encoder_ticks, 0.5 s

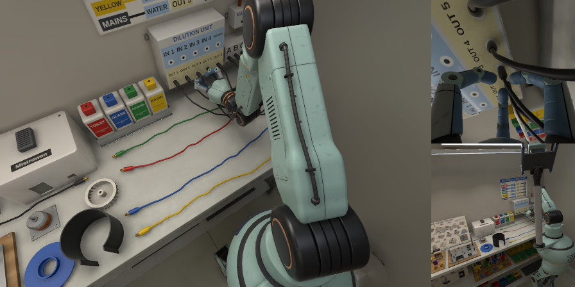R joints 22 49 118 152 78 54, 614 -131 130, 99 10 -10, -14 74 -66, 24, tips 0 -20 133, 17 10 133, -17 10 132. Torso joints 307. Base. Head -32 58. Camera 29 174 695, 45 -28 -85, -53 -85 0
2295,2606,3391,3776,2937,2661,24,0,-20,133,17,10,133,-17,10,132,307,0,0,2048,1685,2707

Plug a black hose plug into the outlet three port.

2294,2608,3390,3778,2939,2661,13,0,-15,133,11,7,133,-13,7,132,307,0,0,2048,1685,2707
